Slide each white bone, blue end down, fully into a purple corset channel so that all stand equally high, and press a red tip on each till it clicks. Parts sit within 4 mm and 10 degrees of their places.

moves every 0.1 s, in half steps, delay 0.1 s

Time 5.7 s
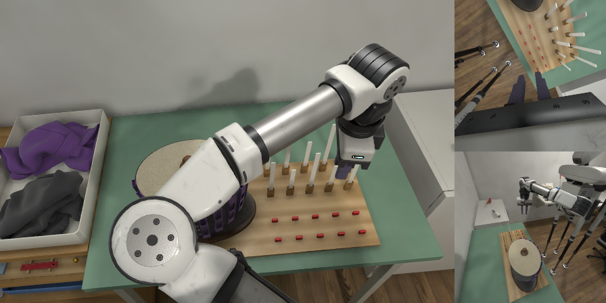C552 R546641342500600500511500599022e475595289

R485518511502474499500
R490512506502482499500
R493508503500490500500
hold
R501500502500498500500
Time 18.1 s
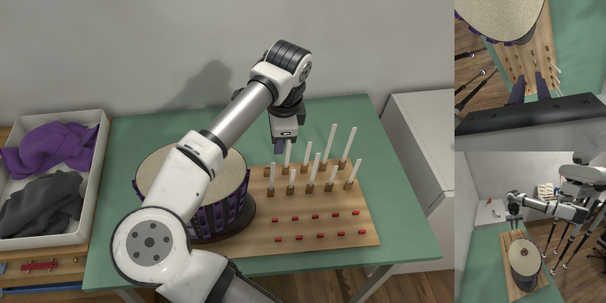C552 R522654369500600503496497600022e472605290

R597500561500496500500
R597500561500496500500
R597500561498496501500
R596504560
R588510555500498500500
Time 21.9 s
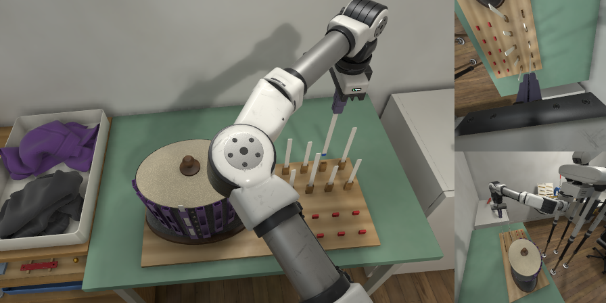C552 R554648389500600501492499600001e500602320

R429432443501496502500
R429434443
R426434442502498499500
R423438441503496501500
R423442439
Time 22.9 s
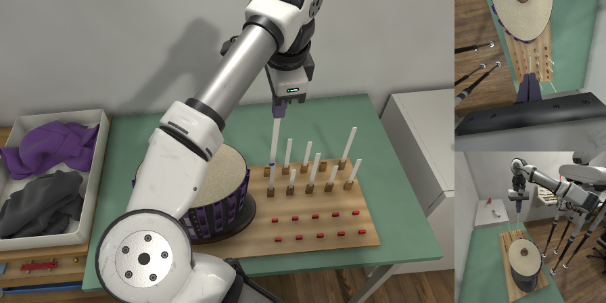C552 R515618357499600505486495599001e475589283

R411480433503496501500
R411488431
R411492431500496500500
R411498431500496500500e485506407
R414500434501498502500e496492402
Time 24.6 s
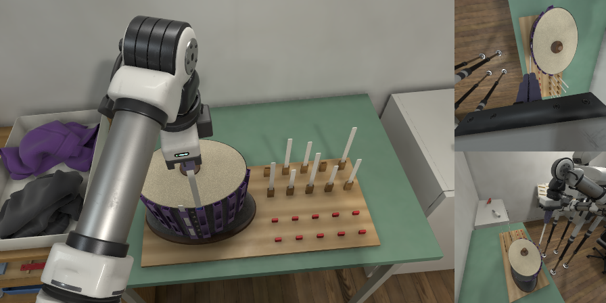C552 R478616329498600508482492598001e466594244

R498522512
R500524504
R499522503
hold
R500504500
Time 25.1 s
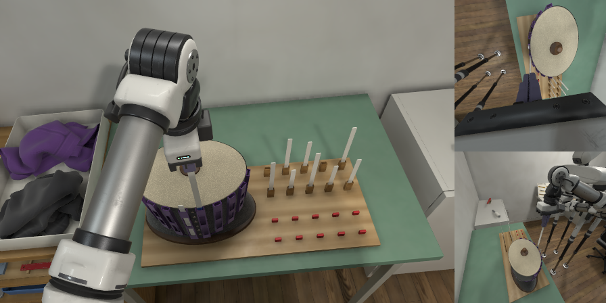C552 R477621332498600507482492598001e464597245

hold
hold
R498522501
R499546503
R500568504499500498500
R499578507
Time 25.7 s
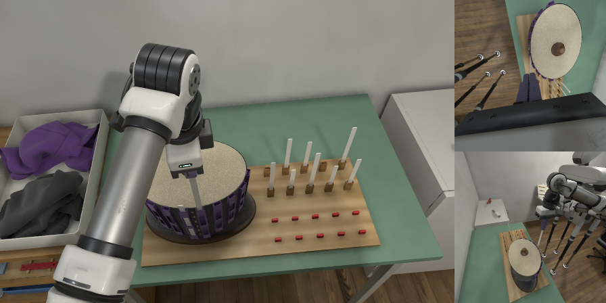C552 R477628332498600507482492598001e464599245

R499584507
R500586506
R500584506
R500584506
R500580504
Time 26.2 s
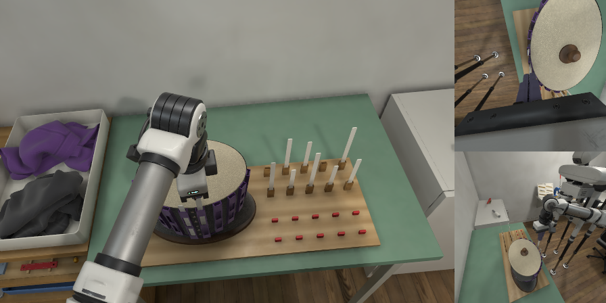C552 R477649334498600507482493598001e461610244

R500574506
R500554504502500499500
R502534504
R503514501
hold
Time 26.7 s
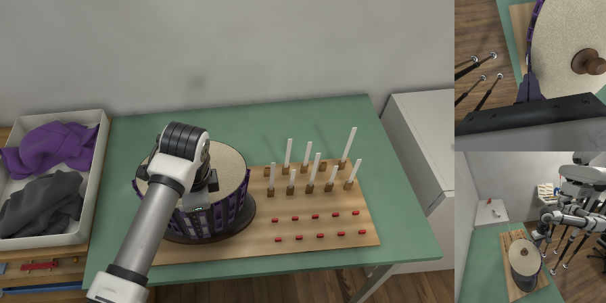C552 R476663335498600507482493598001e459618244

hold
R502502499500500500515
R502500499
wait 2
R500498500
hold
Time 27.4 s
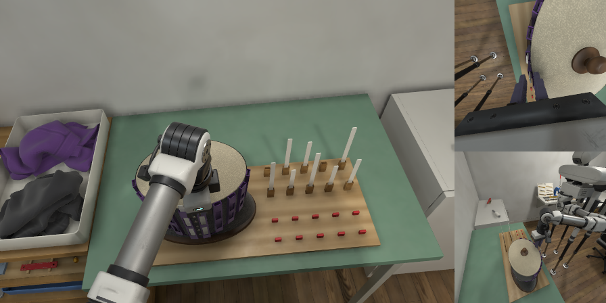C552 R477664335498600507482493598016e459618244

hold
hold
R502476499500500500506
R508454503
R538450519500502500500
R569464536497504499500
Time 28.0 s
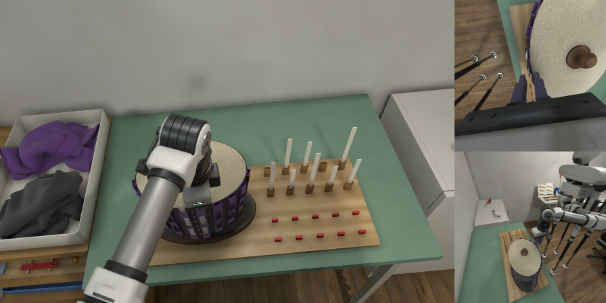C552 R478657335498600507482492598021e460616244

R589480547
R596492553497504499500
R598500554497504499500
R598500554497504499500
R598500554
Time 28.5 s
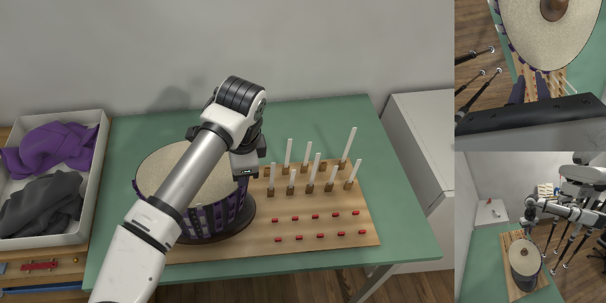C552 R501654348499600505485495599022e462609264

R598500554497504499500
R598502553
R598504554497504499500
R598506554
R596510553497504499500
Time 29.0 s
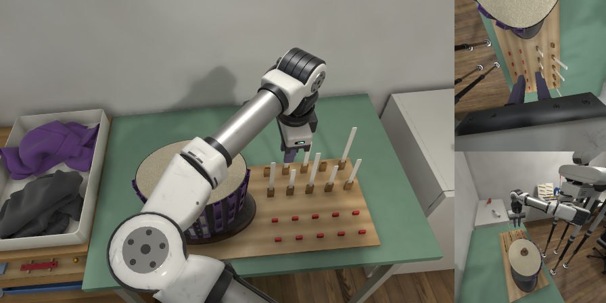C552 R527654363500600502488498599022e471606288

R591522551497506499500
R581534544
R554542530500504500500
R523542514
R505530502
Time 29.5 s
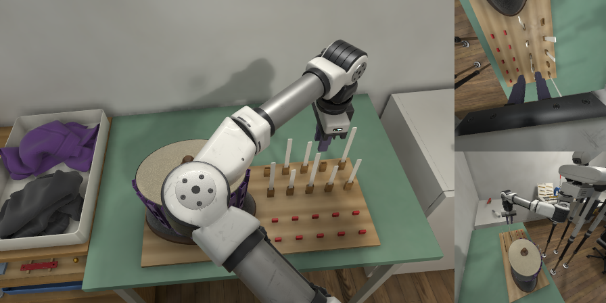C552 R546662374499600500492500600022e484608308

R500516500
hold
R500502500
hold
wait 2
R500512500
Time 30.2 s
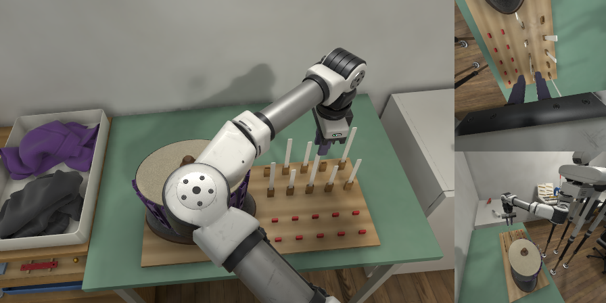C552 R546665374500600500492500600022e484610309

R500524500
R502536499
R502538499
R502534499
R500524500
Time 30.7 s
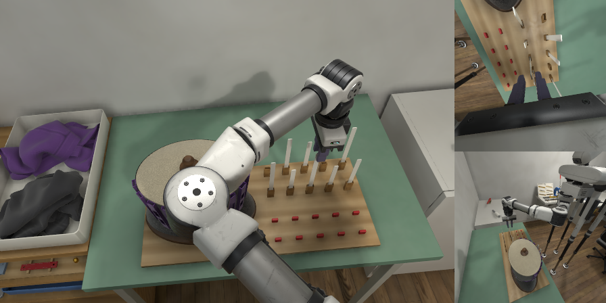C552 R546672374500600500492500600022e484613309

R500512500
R500504500
hold
R500500500499500498478
hold
R498502501
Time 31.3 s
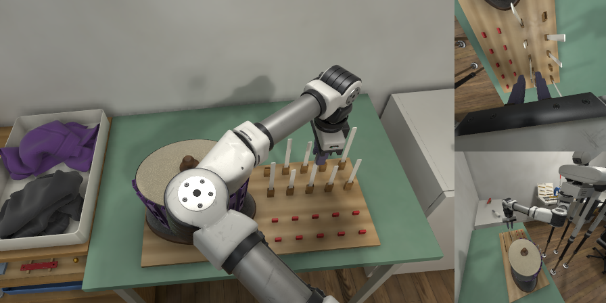C552 R547675374500600500492500600022e484614309

hold
hold
hold
R501502502501500502500
hold
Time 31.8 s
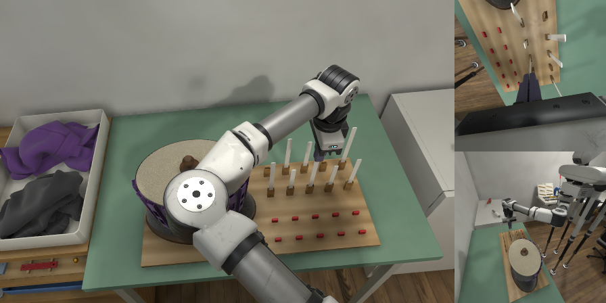C552 R546675374501600500492500600001e483615309

hold
hold
R498478501
R498450501
R497416499
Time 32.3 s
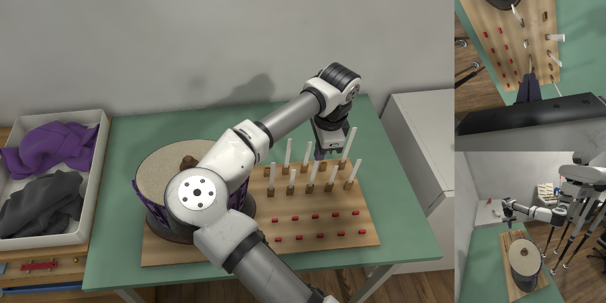C552 R546672374500600499492501600001e484614309

R492398497
R478394490500504500500
R463398483502508499500
R453402476502508499500
R448404474502508499500
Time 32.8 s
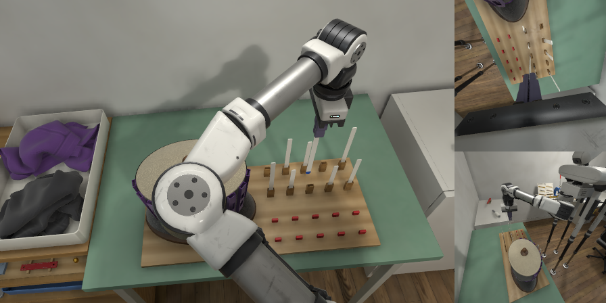C552 R541646371501600501496499600001e483603304

R441408473500510500500
R434414471501510502500
R427422465503508501500
R421432461502508499500
R414442460502510499500
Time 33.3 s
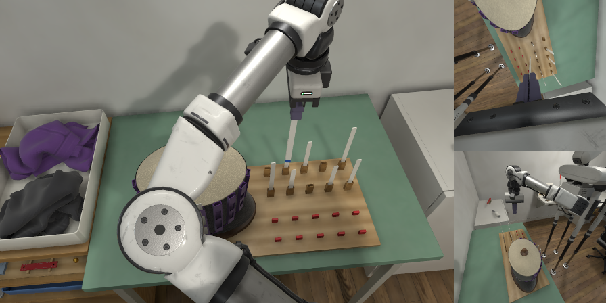C552 R524624363501600503503497600001e477594292

R409452458502510499500
R404464456500510500500
R401476455500510500500e477488423
R398486453502508499500e477492419
R398494452502508499500e477506425
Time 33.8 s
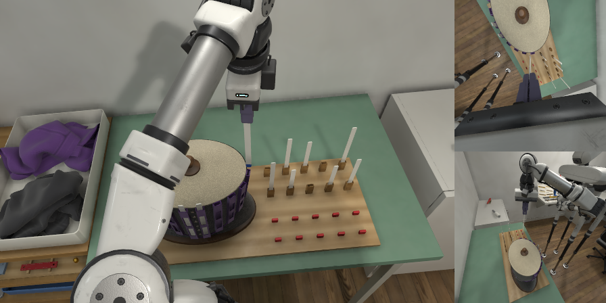C552 R500614351502600505513495599001e470593274

R398500453502508499500e483506427
R398500453500508500500e491494426
R398498452501508502500e490502435
R398500452503508501500e494500440
R398504453502508499500e500496442
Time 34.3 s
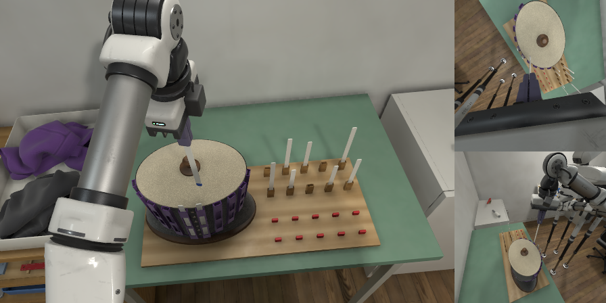C552 R474613338503600507520493598001e466594255

R404508456500508500500e500502452
R429520469500506500500e494516470
R457536481500504500500e491524478
R480534493
R495522498
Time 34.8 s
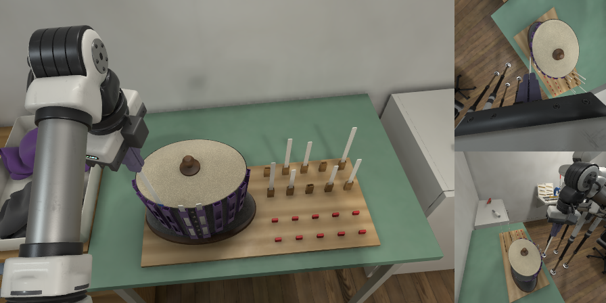C552 R455619330505600508525492596001e465596244

R500508500
hold
R500500500
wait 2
R501506508
R504512516
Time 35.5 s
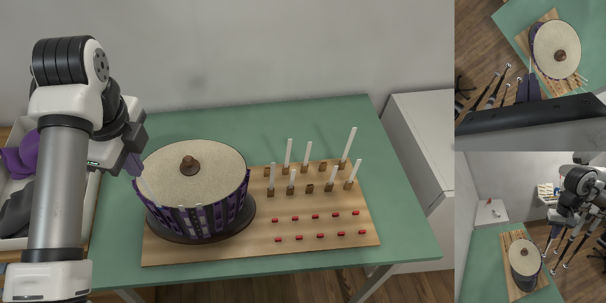C552 R455620330504600507525492596001e464598243

R504520516
R505522511502500499500
R502522506
R501520502
hold
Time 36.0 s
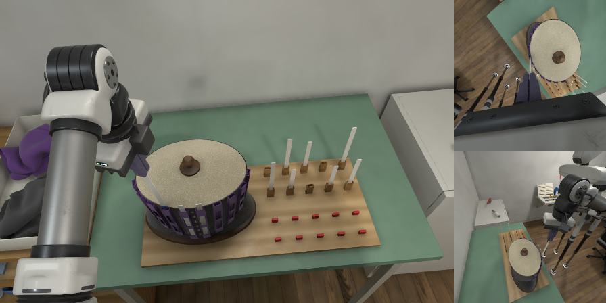C552 R456625333504600508525491596001e463600245

R500506500
hold
R500500500
R500502500
R501518502
R502538504e501502491
